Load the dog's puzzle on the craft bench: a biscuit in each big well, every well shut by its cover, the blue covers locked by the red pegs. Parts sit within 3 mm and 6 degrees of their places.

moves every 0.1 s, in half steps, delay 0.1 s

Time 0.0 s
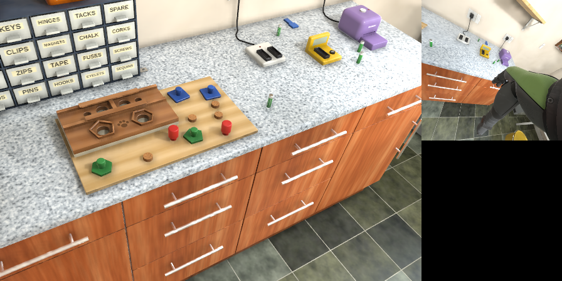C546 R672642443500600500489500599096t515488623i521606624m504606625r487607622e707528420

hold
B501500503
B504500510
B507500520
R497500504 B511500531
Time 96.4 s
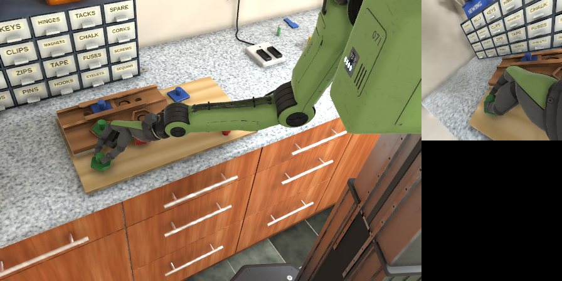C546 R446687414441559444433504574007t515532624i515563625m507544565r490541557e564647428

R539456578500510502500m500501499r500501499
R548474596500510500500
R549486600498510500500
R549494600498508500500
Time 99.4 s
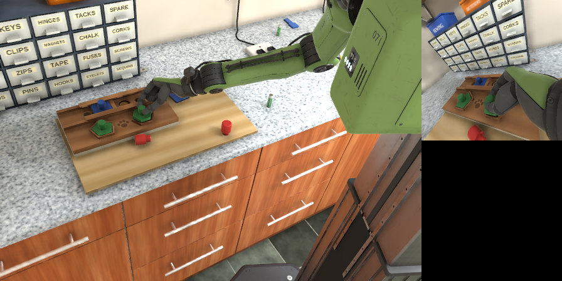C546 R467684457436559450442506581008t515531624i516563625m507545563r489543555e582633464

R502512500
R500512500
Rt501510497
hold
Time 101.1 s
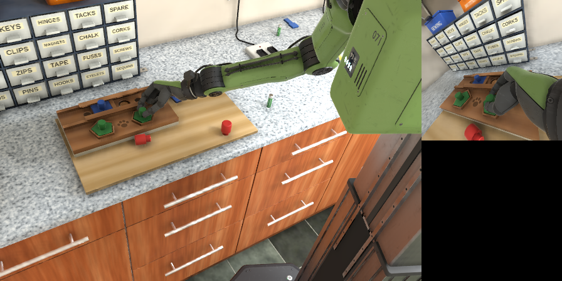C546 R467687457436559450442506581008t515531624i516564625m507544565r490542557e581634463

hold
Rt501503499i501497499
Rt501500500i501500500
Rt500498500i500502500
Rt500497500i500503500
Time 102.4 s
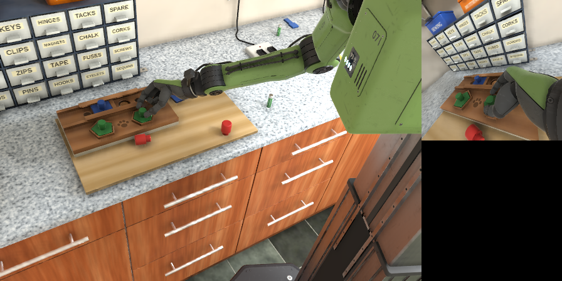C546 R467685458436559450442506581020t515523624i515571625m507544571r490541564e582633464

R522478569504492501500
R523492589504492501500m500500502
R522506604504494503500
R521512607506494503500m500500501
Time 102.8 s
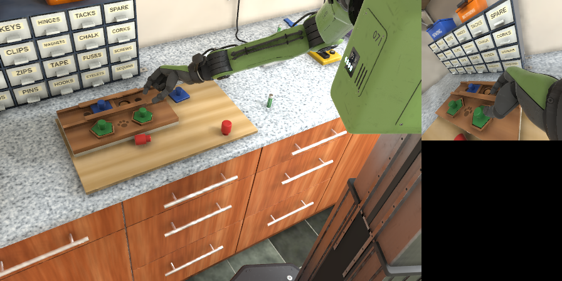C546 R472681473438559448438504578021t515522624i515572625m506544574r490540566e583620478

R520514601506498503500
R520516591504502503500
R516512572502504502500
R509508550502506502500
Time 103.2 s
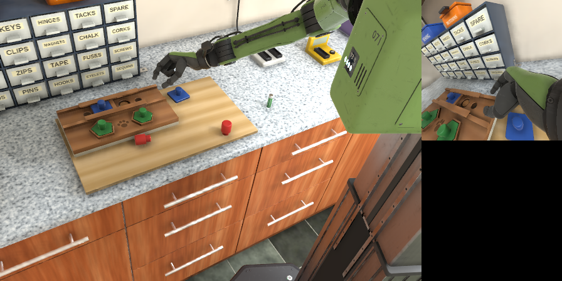C546 R476683491438559449437500578021t515522624i515572625m506543574r490540566e581617481

R505506531
R501504514
hold
R500500500
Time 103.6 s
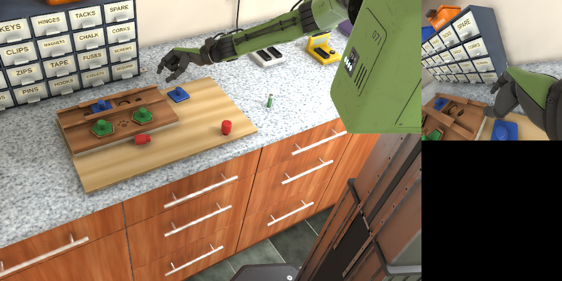C546 R478685499436559451439499579021t515522624i515572625m506543574r490540566e580617481

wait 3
R500500500
hold
hold
R511500498500496500500
R523502494500490500500
R542506491500484500500
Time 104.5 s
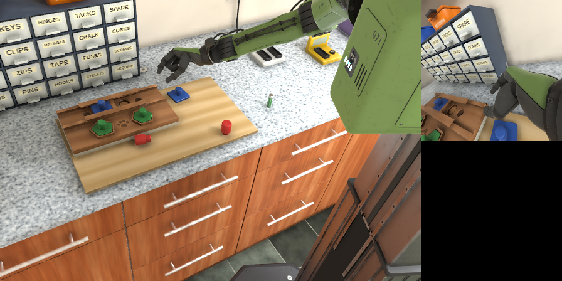C546 R478685499436559450438499579021t515522624i515572625m506543574r490540566e580616481

R553510489500480502500
R551520485500482502500
R542530481500490502500
R524534482500500502500
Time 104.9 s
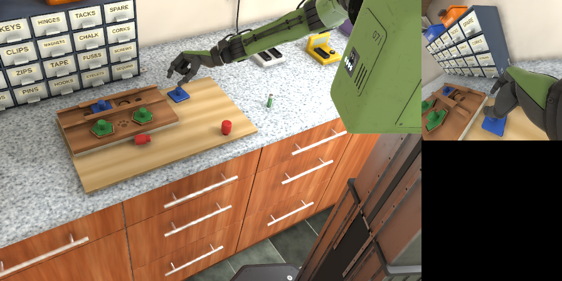C546 R488687497442559443429499571021t515522624i515572625m506543574r490540566e583615482

R506530487500506502500
R497518493500506500500
R496508497
hold
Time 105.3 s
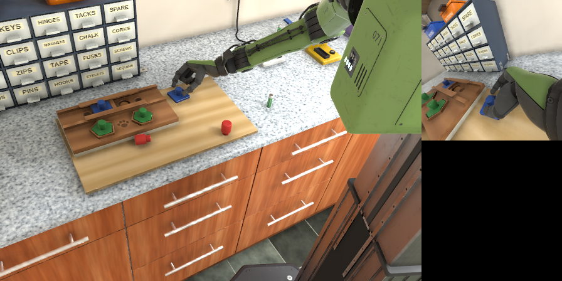C546 R491693494441558444430498572021t515522624i515572625m506543574r490540566e584620478

hold
Rt500504500i500495500
Rt500511500i501489500
Rt500504499i500495499m500500499
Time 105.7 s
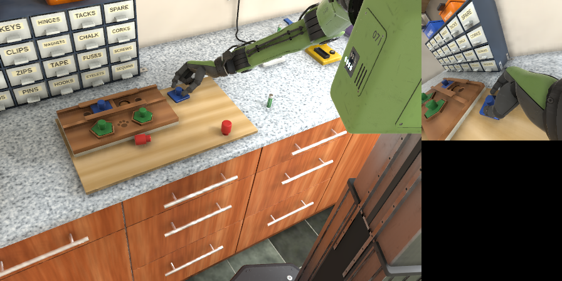C546 R490693494441558444431498572018t515524624i515570626m506543574r490540566e584620478

Rt500501500i500497500m500500501
Rt500503500i500497500
Rt500502501m500500501
Rt500503500
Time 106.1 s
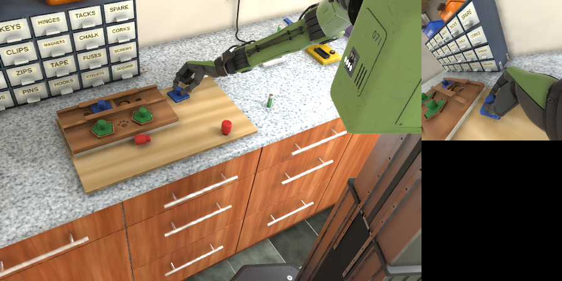C546 R490693494441558444431498572010t515529624i515563626m506543575r490540566e584620478

Ri500497499m500500499
Rt501506498i501493498m500500498r500500499
Rt501510497i502489496m500500497r500500497
Rt501511497i502489497m500500497
Rt501511497m500500497r500500497
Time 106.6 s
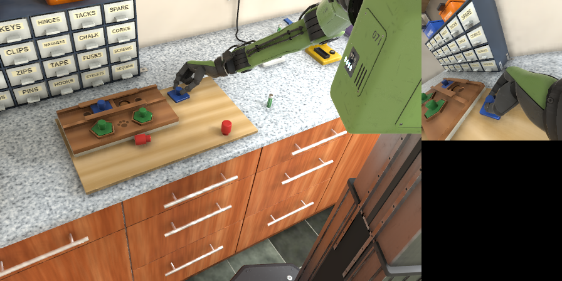C546 R490693494441558444430498572008t515530624i516562625m506544573r490540565e584620478

Rm500500497r500500497
Ri501489497m500500497
Rm500500497r500500497
R500498500
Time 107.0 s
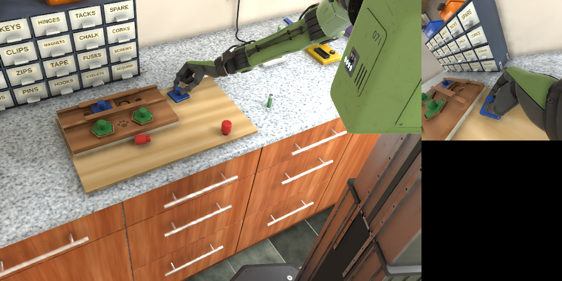C546 R490693494441558444430498572008t515530624i516561625m506544569r490540561e584620478

R500486500500496500500m500500497r500501497
R498466500500490500500
R490440498500484500500m500500497
R479426492500480498500m500500497r500501499
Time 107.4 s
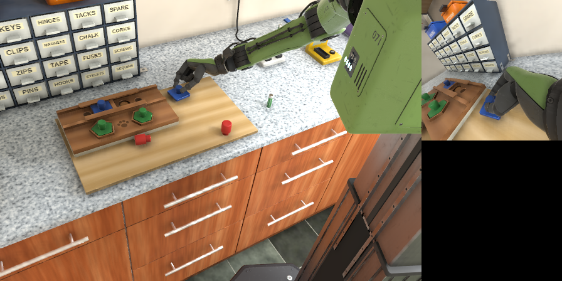C546 R490690494443558442428498570008t515530624i516561626m506544566r490541557e585617480

R453434477500490498500
R432454461500506500500
R423480456500522502500m500501499r499501499
R428500459499528504500
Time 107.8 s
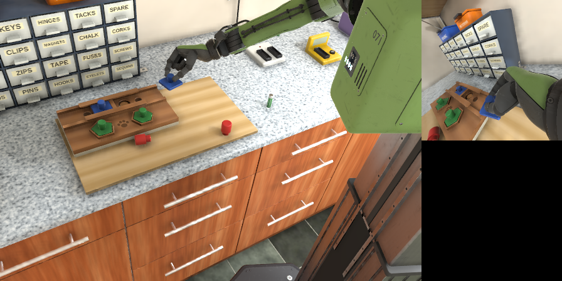C546 R482678490447559439424499565008t515530624i516561626m507544563r490542557e583609487

R451518469498524502500
R473526483500518500500
R489522496500510500500
R496510499500504500500
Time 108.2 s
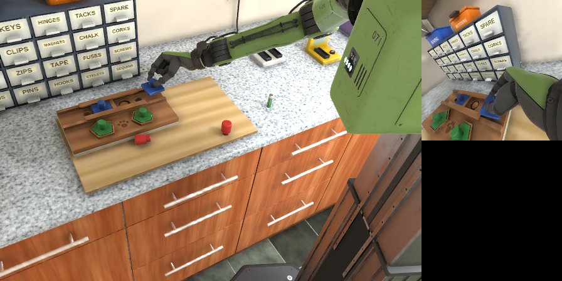C546 R471680484437558449436498577008t515530624i516561626m507545562r489543556e580619479

R500504500
hold
hold
hold
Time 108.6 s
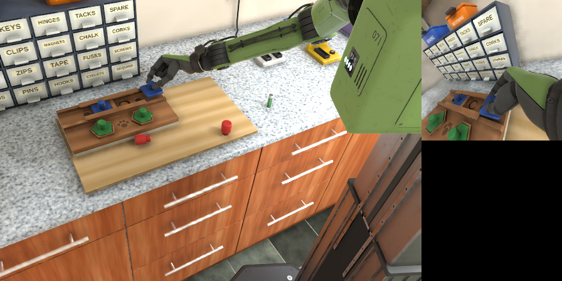C546 R470682484436558450438499578008t515530624i516561626m507545562r489543556e580620478

hold
R500502500500502500500
R500506500498504500500
R500508498496504499500
R500510498
R500510500500502500500
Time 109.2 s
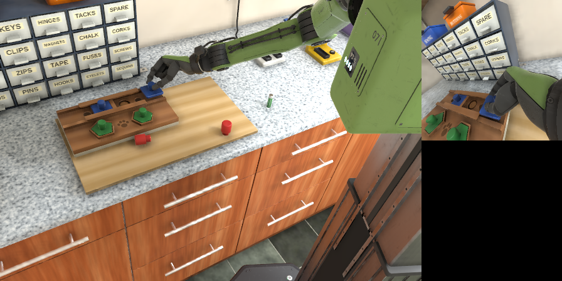C546 R470683484435557450439500580008t515530624i516561626m507545562r489543556e580622477

R500510500
R500510500502500500500
R500510498
R500508498
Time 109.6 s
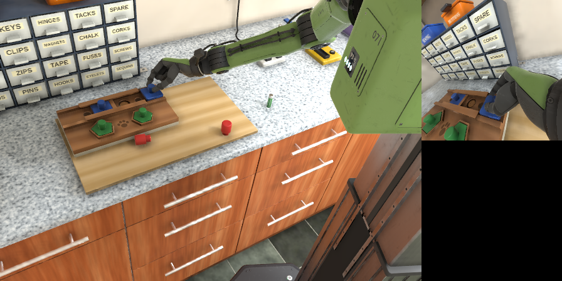C546 R470685484434557451440499580008t515530624i516561626m507545562r489543556e579623475

R500508498500500502500
R500508500
hold
hold
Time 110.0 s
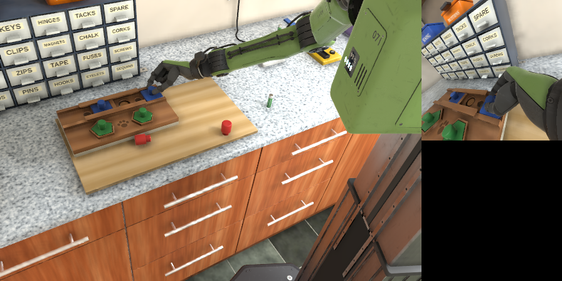C546 R470687484434557451440499580008t515530624i516561626m507545562r489543556e579625474

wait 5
R496500497
R489500494500502500500
R480500486500506500500
R473502481500506500500
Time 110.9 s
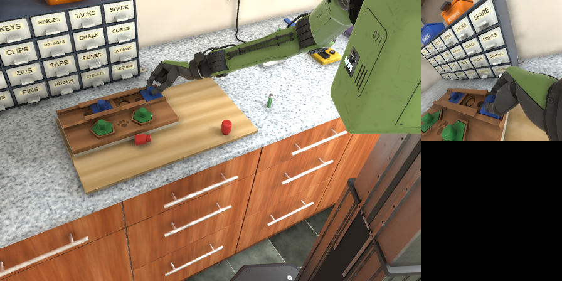C546 R469687483433557452440499580008t515530624i516561626m507545562r489543556e578625474

R467502480500506500500
R467502480500506500500
R467500480500506500500
R467500480500506500500
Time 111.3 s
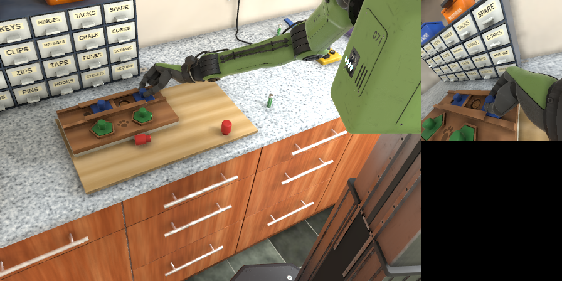C546 R464687480431557454444499583008t515530624i516561626m507545562r489543556e575629470

R465502479500506500500
R465502479
R467502480500504500500
R471502483500504498500
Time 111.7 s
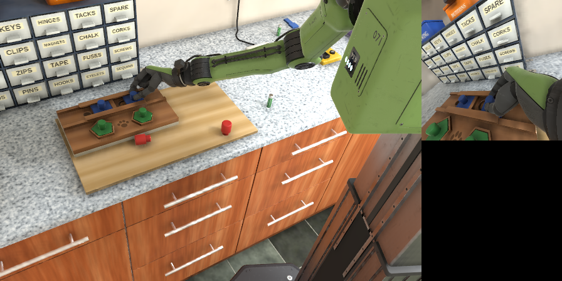C546 R457687476430557457447499585008t515530624i516561626m507545562r489543556e570632465

R474502485
R482502489500502500500
R485502493
R491502496
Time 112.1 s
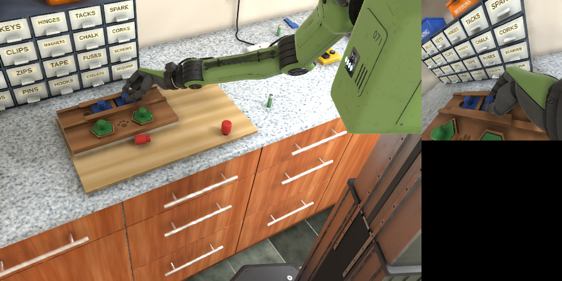C546 R452687473429557458449499586008t515530624i516561626m507545562r489543556e566635461

hold
hold
R496502499
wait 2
R498500500
hold
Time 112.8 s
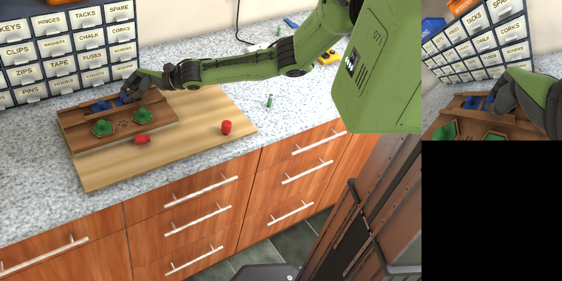C546 R451687472429557459449499586008t515530624i516561626m507545562r489543556e565635461

hold
hold
R500500500
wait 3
Ri501490497
Rt501505499i501495499
Rt500499500i500501500
Rt500498500i500502500
Rt500497500i500502500
Rt500496500i499503500
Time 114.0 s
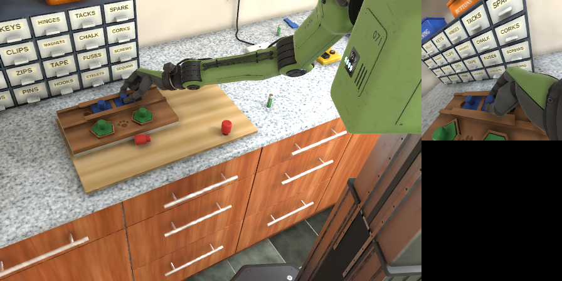C546 R451687472429557458449499586011t514529624i516563626m507545562r489543556e566635461

Rt500495500i499506500m500499503r500499503
Rt501498500m500499504r500499505
Rm500499508r500499505
Rr500499506
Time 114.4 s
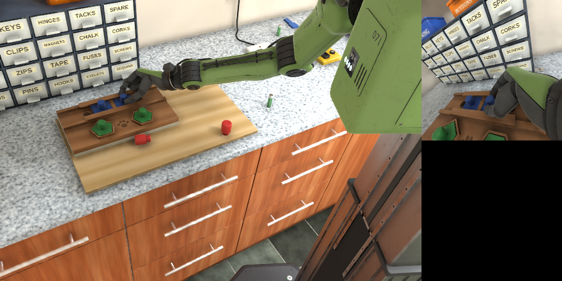C546 R451687472429557458449499586017t514524624i515568626m507544565r489542558e565635461

Rr501499505
R502492500t500492500i500508499m500500502r501499504
R504480503500502498500t500486500i500513499m500500502
R510466502503504492500m500500502
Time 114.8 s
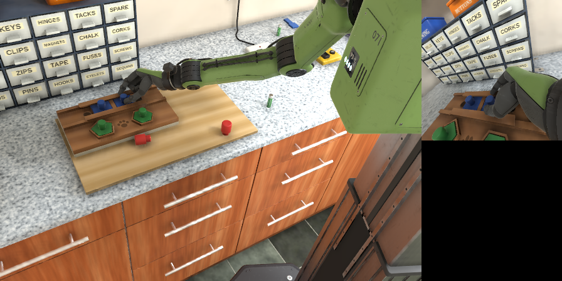C546 R451686472429557458449499586019t515523624i515571626m507543571r490541565e566635461

R517456497511504486500m500500503
R517456487518502481500
R514466476524498478500
R512476470529494477500
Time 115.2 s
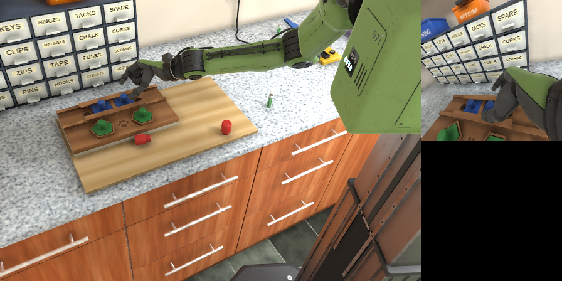C546 R454679472433566464451497587037t515511624i515583625m507543574r490540566e570631466

R512484468529490477500
R510490467527488476500
R510494467527486476500
R508496469527484476500
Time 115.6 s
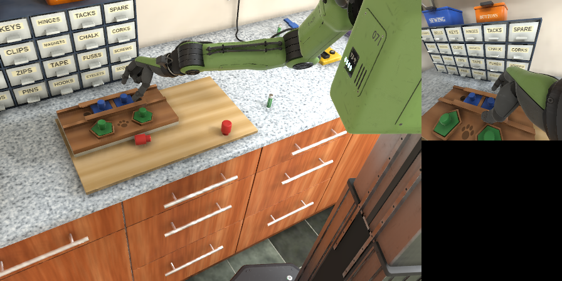C546 R457675466450583477444488582038t515510624i515583625m507543575r490540566e569633464

R507498471525482476500
R507498473524482478500
R507500473524480478500
R505500474522478480500
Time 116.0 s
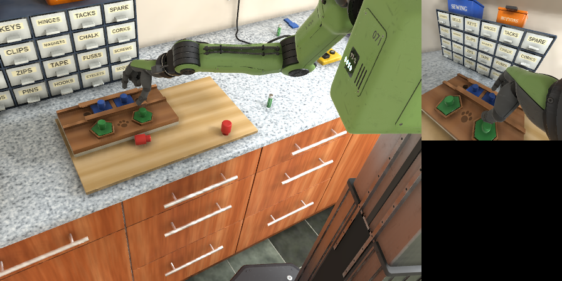C546 R459675461464592487433485573038t515510624i515583625m507543575r490540566e567635461

R505500474522476480500
R504500476522476480500
R506504477522474482500
R506504477520474481500
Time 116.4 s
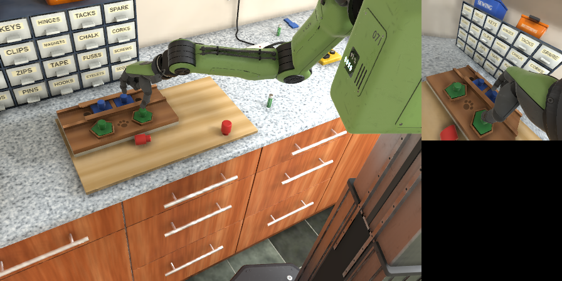C546 R461675457480598498420485558038t515510624i515583625m507543575r490540566e564638456

R506506477519472483500
R506506477519472483500
R506506479519472485500
R504508478519470485500
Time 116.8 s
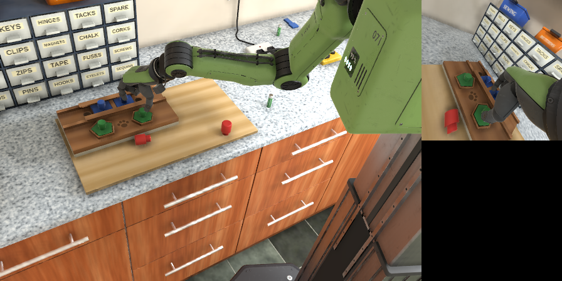C546 R462676453492599509409489539038t515510624i515583625m507543575r490540566e562639452

R504510478519470487500
R506512479519470487500
R508512479518468489500
R508516477518468491500
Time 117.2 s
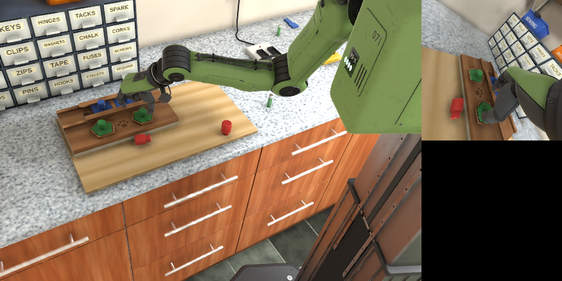C546 R464678449498598522402494517038t515510624i515583625m507543575r490540566e561641447

R510518477518468491500
R510522477516468493500
R510526477513472496500
R509526481510478500500
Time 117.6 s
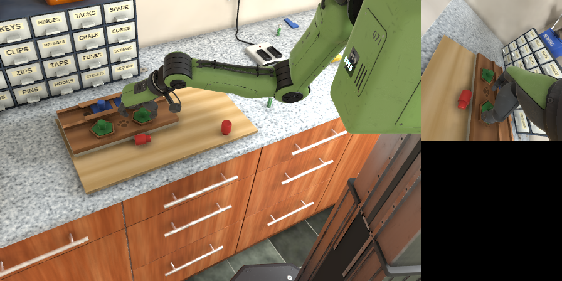C546 R465682445498594533400500494038t515510624i515583625m507543575r490540566e562643443

R511526484506484501500
R508520487502490500500
R504512491
hold
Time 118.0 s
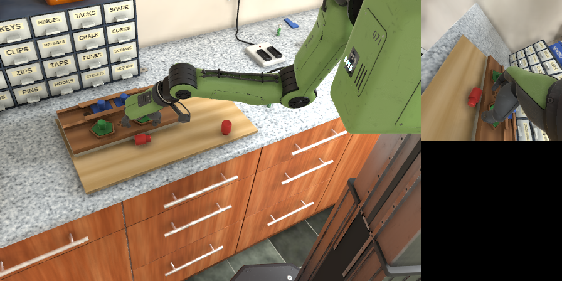C546 R467687442493593537402501481038t515510624i515583625m507543575r490540566e566644441

R500502498
hold
hold
hold
R504504489500496502500
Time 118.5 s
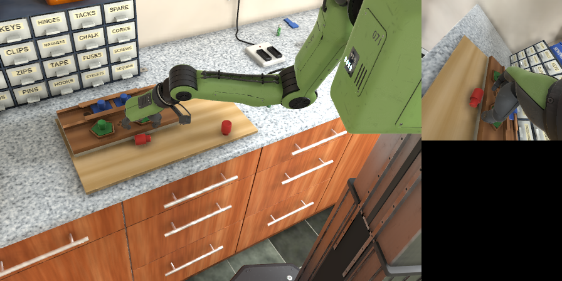C546 R467687441493593537402501481038t515510624i515583625m507543575r490540566e566645441

R506510479500492502500
R506524477500490500500
R503534482500490500500
R502536490
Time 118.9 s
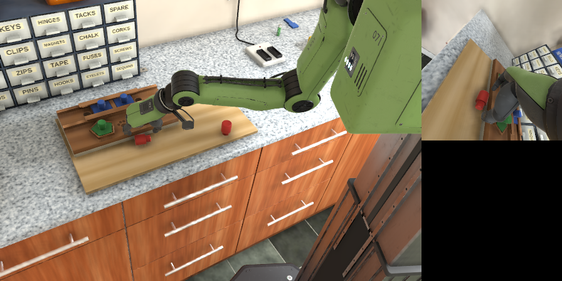C546 R468690438491593537403500475038t515510624i515583625m507543575r490540566e568645438

R500528498
R500518502500498500500
hold
R500502500
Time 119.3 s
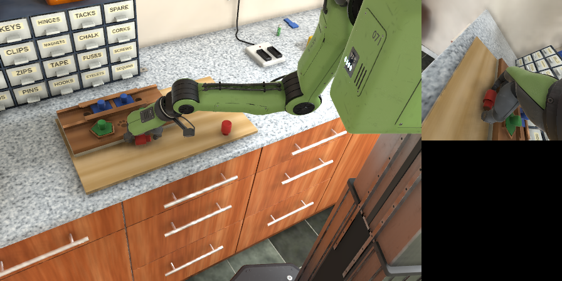C546 R468696437490592537404500473038t515510624i515583625m507543575r490540566e568646437

hold
Rt500509500i500491500
Rt500504500i500497500
Rt500508500i501493500m500500498r500500499
Rt500503500i500495500m499500500r500500501
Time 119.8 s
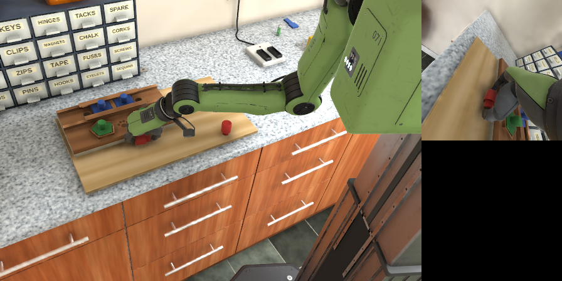C546 R468696437490592537404500473030t515516624i515577625m507543575r490540566e568646437

Rt500503500i500496500
Rt500498500i500501500m500500501
Rt501503500i501497500m500500499r500500499
Rt501508499i501492499m500500497r500500497
